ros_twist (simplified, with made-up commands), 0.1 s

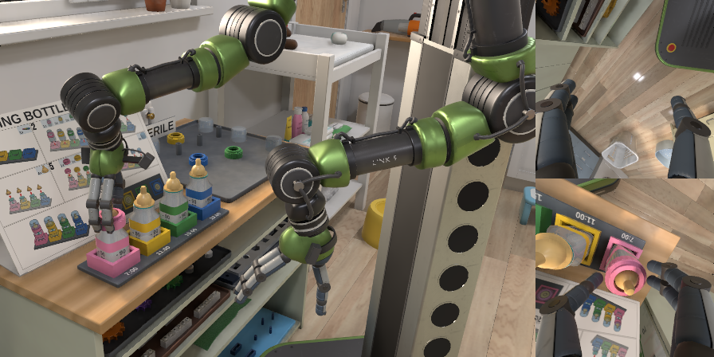R 551 26 115, 2 13 -99, 20 97 13, 60, tips 0 -39 145, 12 38 147, -12 38 146. L 257 220 48, 30 0 -95, -95 0 -30, 126, tips 0 75 145, 12 -74 147, -12 -74 147. Base. Camera 429 911 592, -18 -89 -41, -98 17 5

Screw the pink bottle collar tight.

right_twist: {linear: {x: 0.008, y: -0.006, z: -0.004}, angular: {x: 0.09, y: 0.01, z: 1.89}}
right_gripper: {position: 0.061}
right_thumb: {thumb_x: 0.000, thumb_y: 0.000, thumb_z: 0.000}
right_index: {index_x: 0.000, index_y: 0.000, index_z: 0.000}
right_middle: {middle_x: 0.000, middle_y: 0.000, middle_z: 0.000}
left_twist: {linear: {x: 0.000, y: 0.000, z: 0.000}, angular: {x: 0.00, y: 0.00, z: 0.00}}
left_gripper: {position: 0.126}
left_thumb: {thumb_x: 0.000, thumb_y: 0.000, thumb_z: 0.000}
left_index: {index_x: 0.000, index_y: 0.000, index_z: 0.000}
left_middle: {middle_x: 0.000, middle_y: 0.000, middle_z: 0.000}
cmd_vel: {linear: {x: 0.000, y: 0.000}, angular: {z: 0.00}}
